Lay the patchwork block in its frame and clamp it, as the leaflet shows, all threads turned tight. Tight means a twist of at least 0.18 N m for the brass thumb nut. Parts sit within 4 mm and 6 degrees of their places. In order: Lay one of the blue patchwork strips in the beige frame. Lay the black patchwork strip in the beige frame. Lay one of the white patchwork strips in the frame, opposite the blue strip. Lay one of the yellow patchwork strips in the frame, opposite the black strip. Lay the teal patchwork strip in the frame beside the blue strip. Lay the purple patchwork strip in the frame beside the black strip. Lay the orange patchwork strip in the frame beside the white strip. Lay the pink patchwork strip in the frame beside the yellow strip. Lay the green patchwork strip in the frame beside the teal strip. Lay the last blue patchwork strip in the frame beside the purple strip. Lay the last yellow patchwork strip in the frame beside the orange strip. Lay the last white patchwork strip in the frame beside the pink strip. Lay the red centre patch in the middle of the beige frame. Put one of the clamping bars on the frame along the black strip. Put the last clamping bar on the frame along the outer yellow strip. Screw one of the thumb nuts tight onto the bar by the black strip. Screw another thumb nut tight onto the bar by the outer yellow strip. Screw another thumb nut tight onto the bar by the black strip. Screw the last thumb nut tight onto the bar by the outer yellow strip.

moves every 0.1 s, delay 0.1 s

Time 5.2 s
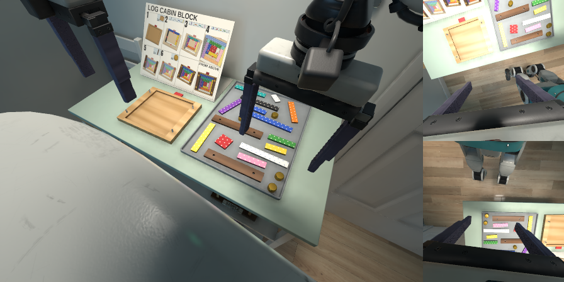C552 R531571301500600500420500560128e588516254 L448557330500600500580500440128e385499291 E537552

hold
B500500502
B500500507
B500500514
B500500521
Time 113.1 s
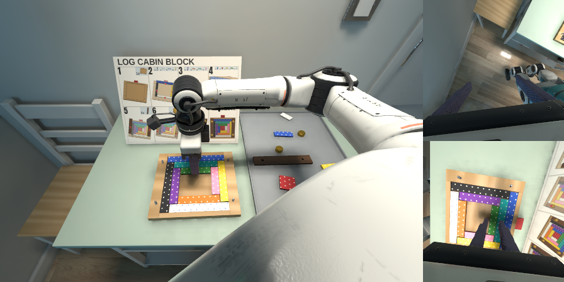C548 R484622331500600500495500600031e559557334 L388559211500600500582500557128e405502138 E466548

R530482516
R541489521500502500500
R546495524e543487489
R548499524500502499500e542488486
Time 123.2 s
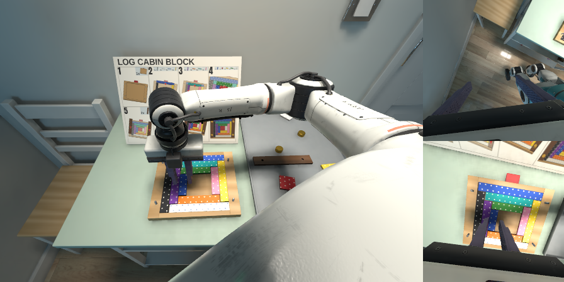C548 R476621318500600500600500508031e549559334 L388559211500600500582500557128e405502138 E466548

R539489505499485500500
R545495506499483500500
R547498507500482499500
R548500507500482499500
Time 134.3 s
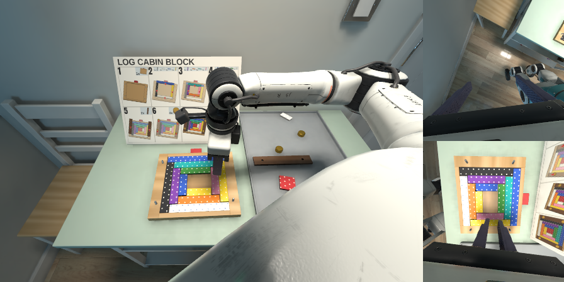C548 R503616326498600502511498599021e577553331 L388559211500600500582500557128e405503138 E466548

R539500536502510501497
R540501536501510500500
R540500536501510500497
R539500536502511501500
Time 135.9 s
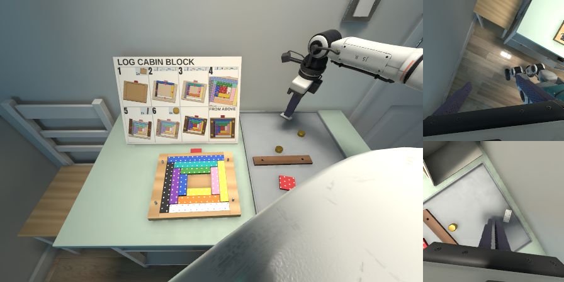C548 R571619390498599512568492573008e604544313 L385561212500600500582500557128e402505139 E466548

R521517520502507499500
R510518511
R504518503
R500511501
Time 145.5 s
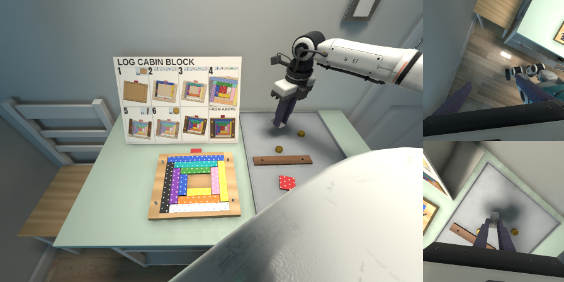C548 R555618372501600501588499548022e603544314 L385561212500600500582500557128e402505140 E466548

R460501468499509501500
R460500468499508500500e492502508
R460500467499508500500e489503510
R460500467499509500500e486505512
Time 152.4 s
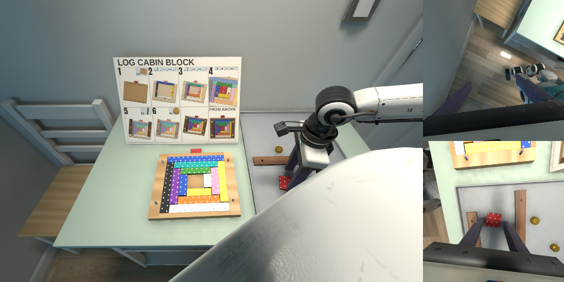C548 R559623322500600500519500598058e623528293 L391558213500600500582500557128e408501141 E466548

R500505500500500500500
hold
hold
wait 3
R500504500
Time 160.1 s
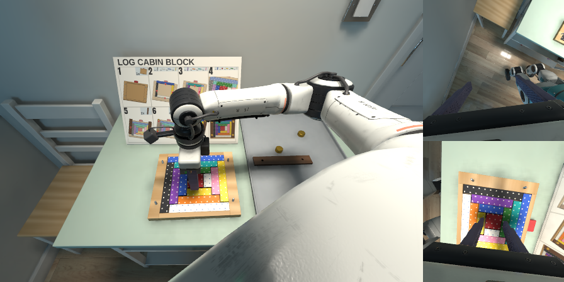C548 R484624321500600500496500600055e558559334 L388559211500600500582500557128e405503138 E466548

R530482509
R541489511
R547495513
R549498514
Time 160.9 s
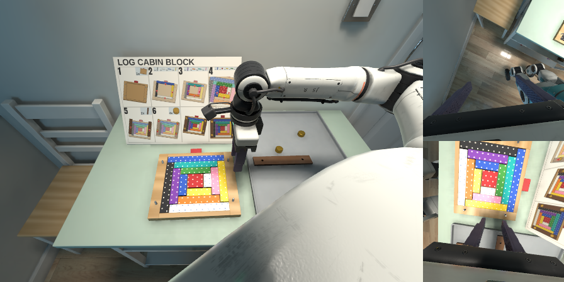C548 R518616331500600500496500600046e593548323 L388559211500600500582500557128e405503138 E466548

R550500514
R550501514500500500496
R549503514
R546506514
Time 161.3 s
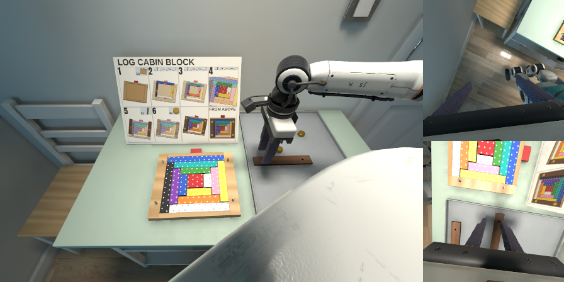C548 R540616338500600500496500600042e609539309 L388559211500600500582500557128e405503138 E466548

R537512511
R526518507
R514519503
R505516502
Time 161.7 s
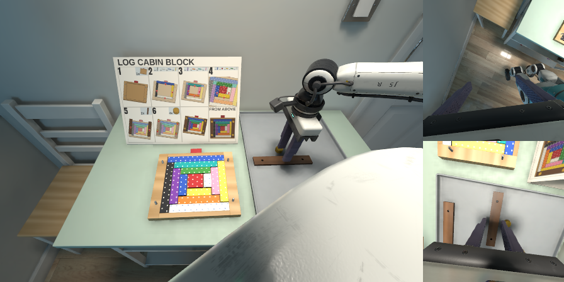C548 R555624342500600500497500600042e614536300 L385561212500600500582500557128e402505139 E466548

R501510501
R499504500
hold
hold
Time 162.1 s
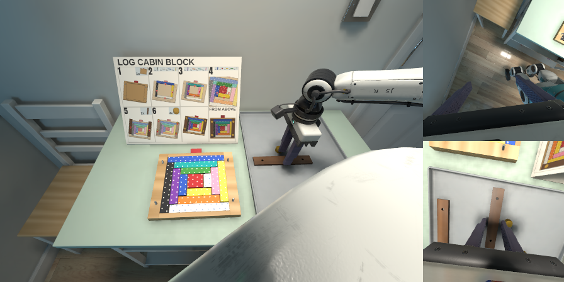C548 R557626343500600500496500600042e615534301 L388559211500600500582500557128e405503138 E466548

hold
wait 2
R500503500
R500506500
R500509500
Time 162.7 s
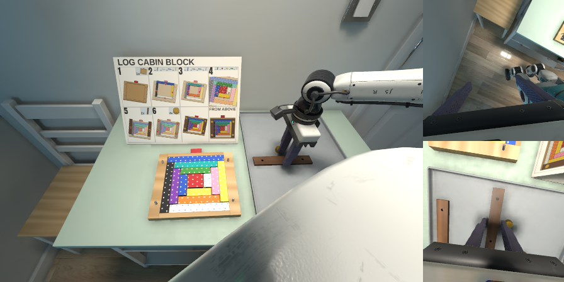C548 R556629343500600500497500600042e613536301 L385561212500600500582500557128e402505139 E466548

R500510499
R501509499
R500506500
R500503501
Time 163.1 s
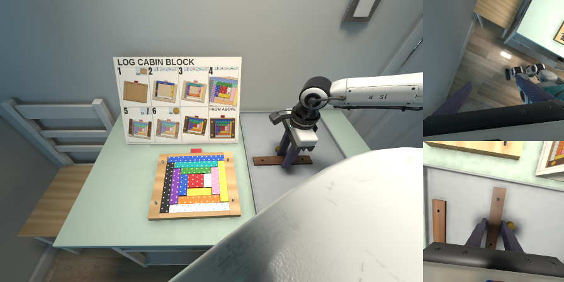C548 R557631343500600500496500600042e614534302 L388559211500600500582500557128e405503138 E466548

hold
hold
R500500499500500500460
R500500499500500500460
R500500500500500500460
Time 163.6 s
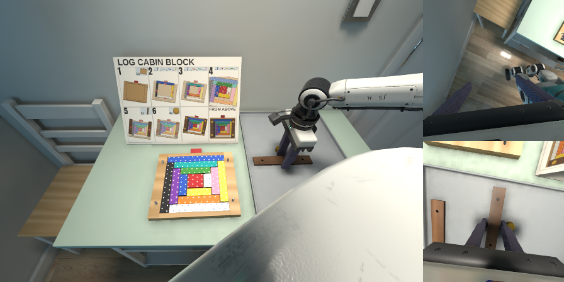C548 R557631343500600500496500600042e614535303 L388559211500600500582500557128e405503138 E466548

R500500500500500500467
hold
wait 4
R500493500
R499484500500501500500
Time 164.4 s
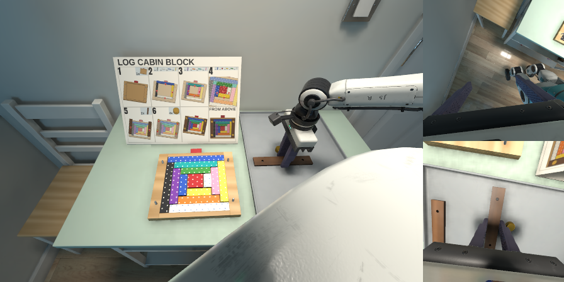C548 R557630343500600500496500600033e614534302 L388559211500600500582500557128e405503138 E466548

R496476499500505500500
R490473498500509500500
R480476496500512500500
R470481494500515500500
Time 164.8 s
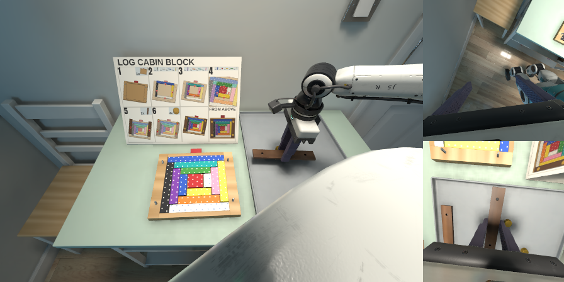C548 R553623342500600500506500600033e613536301 L385561212500600500582500557128e402505139 E466548

R463488493500517500500
R460494491499518500500
R459498491499518500500
R458500491500518500500e474515528
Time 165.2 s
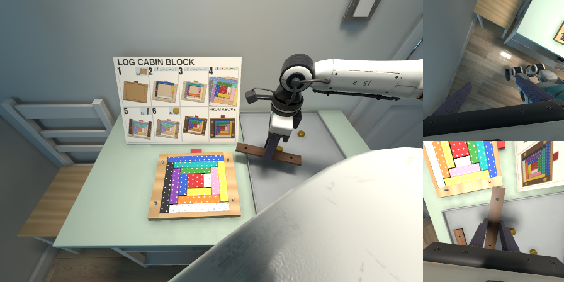C548 R538616338500600500531500595033e609539310 L388559211500600500582500557128e405503138 E466548

R457500491501518500500
R458499491501518501500
R459501490500518501500
R458500491499518501500
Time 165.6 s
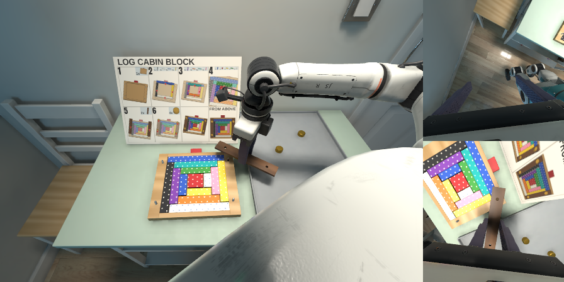C548 R520616334500600500555499583033e596546321 L388559211500600500582500557128e405503138 E466548

R458500491499518500500
R458500491500519500500
R458500491501519501500
R458500491501518501500
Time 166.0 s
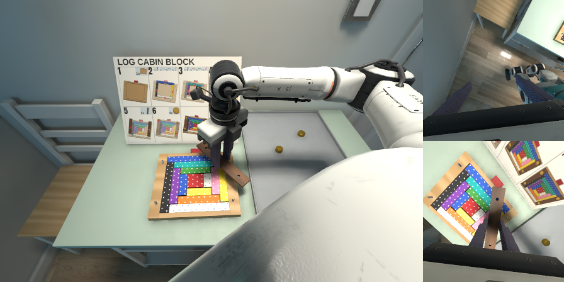C548 R501616330500600500576500565033e578552330 L388559211500600500582500557128e405503138 E466548

R458500491500518501500
R458500491500518500500
R458500491500518500500
R458500491500518501500
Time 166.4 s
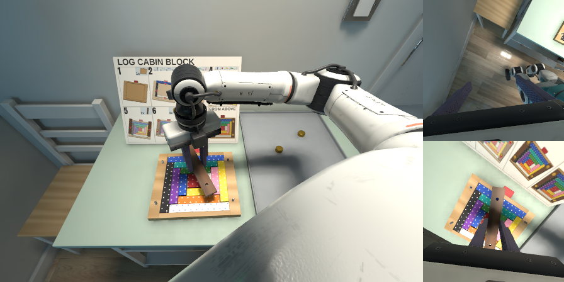C548 R483616326500600500591500542033e559556334 L388559211500600500582500557128e405503138 E466548

R458501491500518501500
R459502491500518501500
R462505492500517500500
R467509493501515500500
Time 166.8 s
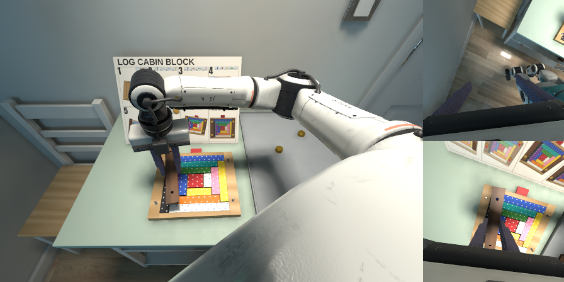C548 R465616322500600499599500516033e541559334 L388559211500600500582500557128e405503138 E466548

R479512495501509501500
R490513498
R496509500
R499504499
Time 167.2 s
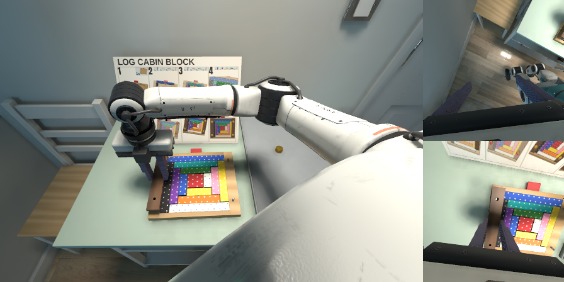C548 R455624321500600500600500504033e530564331 L385561212500600500582500557128e402505139 E466548

R500501500
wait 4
R500500500
R499501500
R499503500
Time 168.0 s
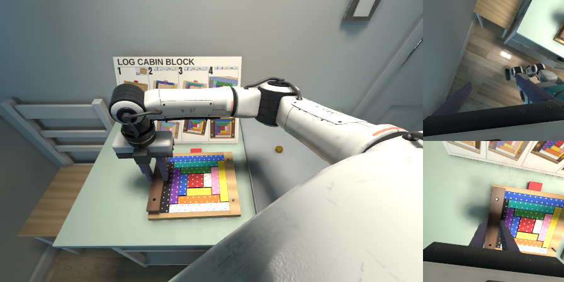C548 R457622320500600500600500505033e531562331 L388559211500600500582500557128e405503138 E466548

R500505500
R500506500
R500507500
R500507500
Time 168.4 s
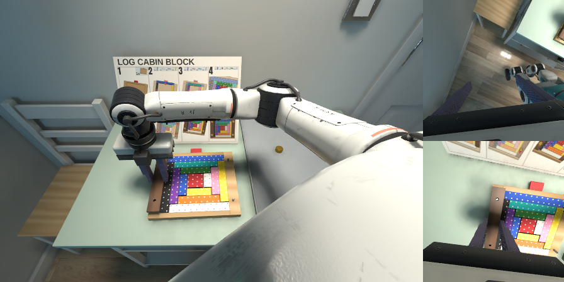C548 R457624320500600500600500505033e531563331 L388559211500600500582500557128e405503138 E466548

R500506500
hold
R500501500
hold
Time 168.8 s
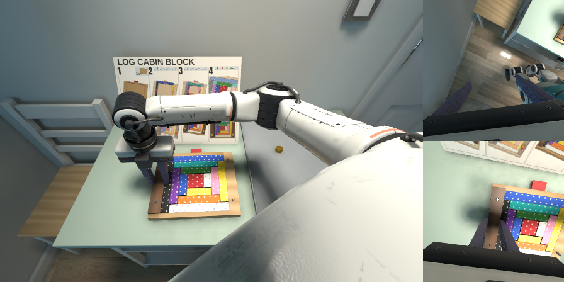C548 R457626320500600500600500505033e531564330 L388559211500600500582500557128e405503138 E466548

hold
R500500500500500500510
R500500500500500499509
hold
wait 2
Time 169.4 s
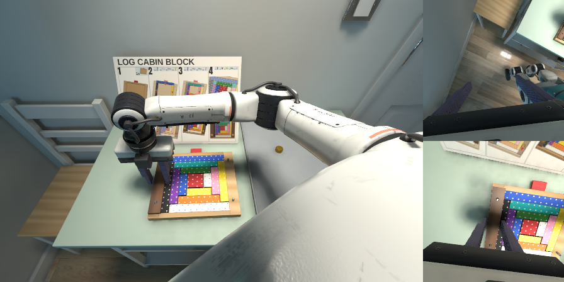C548 R456627320500600500600500505042e530564330 L388559211500600500582500557128e405503138 E466548

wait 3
R500495500
R500489500500499500500
R500482500
R500478500
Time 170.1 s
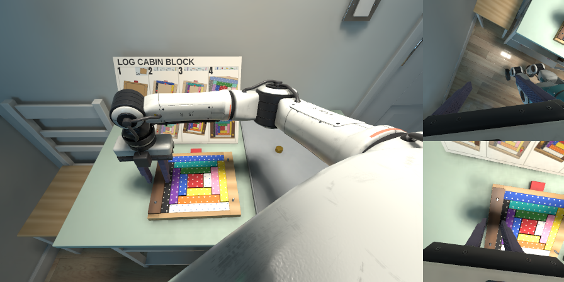C548 R456624320500600500600500505042e530563331 L388559211500600500582500557128e405503138 E466548

R500480500500499500500
R500487499
R500493500
hold
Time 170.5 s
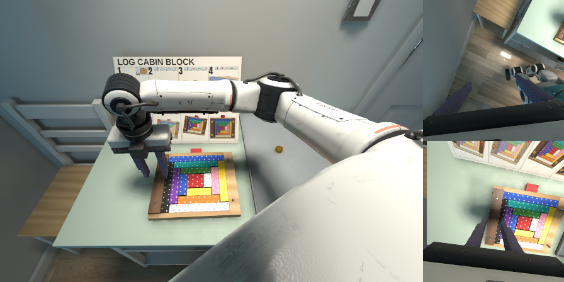C548 R455619321500600500600500506042e528562332 L385561212500600500582500557128e402505139 E466548

R500500500
hold
B500500499
B500500490
B500500474
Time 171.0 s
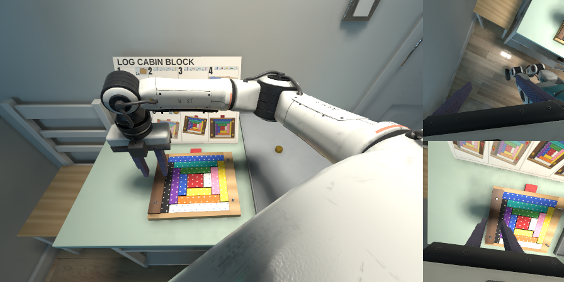C548 R457616320500600500600500506042e530559332 L388559211500600500582500557128e405503138 E466548

R501500501 L500500501 B500500457
B500500445
R501500500 L500500501 B500500438
R501500500 B500500438
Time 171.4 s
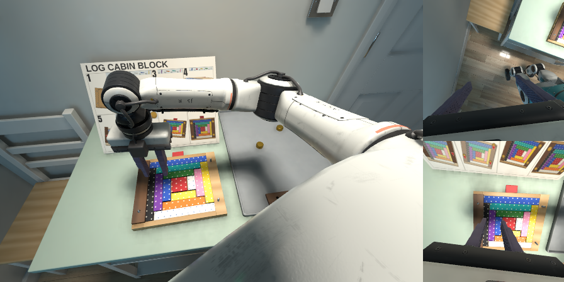C548 R464614321500600500600500504042e535557331 L392557214500600500583500555128e409501138 E466548

B500500444
B500500455
R499500499 B500500471
L500500499
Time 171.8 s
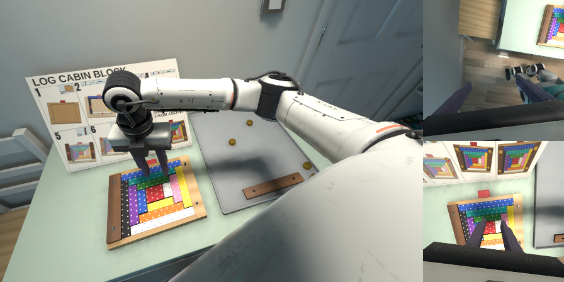C548 R464619323500600500600500504042e538562332 L392562215500600500583500555128e407505143 E466548

R499500499500500500500
L500500499
hold
hold
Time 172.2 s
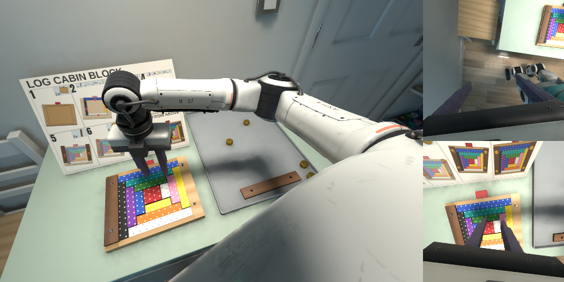C548 R462619322500600500600500506042e536562333 L392562213500600500582500557128e409505141 E466548

R508500500500495500500
R517500500500490500500
R525500500500485500500
R530500500500482500500
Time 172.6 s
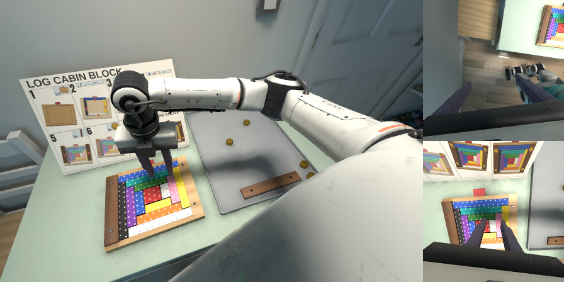C548 R469619322500600500598500520042e542562334 L392562213500600500582500557128e409506141 E466548

R532500499500481500500
R532500499500481499500
R532500500500481499500
R532500500499481499500
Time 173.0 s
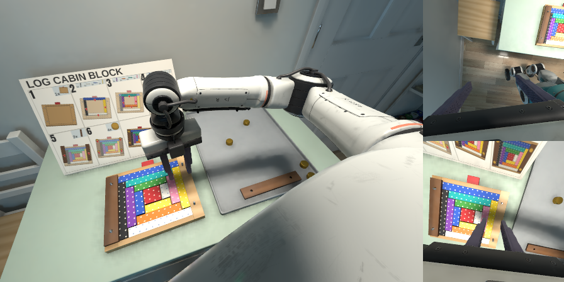C548 R481619321500600501590500544042e552561335 L392562213500600500582500557128e409506141 E466548

R532500500499481500500
R531500500500481500500
R531500499500481499500
R532500499500481499500
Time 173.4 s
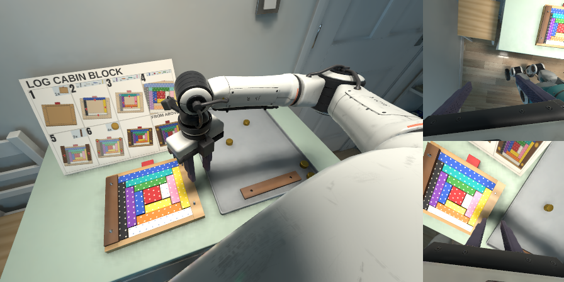C548 R496619321500600500571500570042e570559334 L392562213500600500582500557128e409506141 E466548

R532500500500481500500
R532500500500481500500
R532500500500481499500
R531500500499481499500
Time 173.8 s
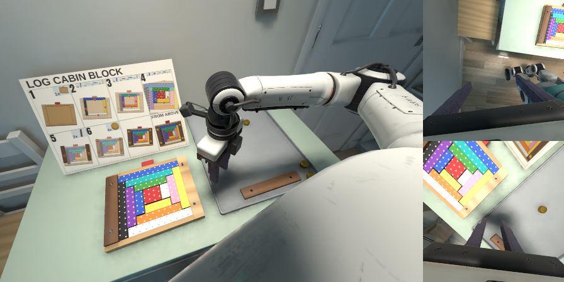C548 R509619321499600501551500586042e582556332 L392562213500600500582500557128e409506141 E466548

R531500500499481499500
R532500500500481500500
R532500499500481500500
R532500499500481499500
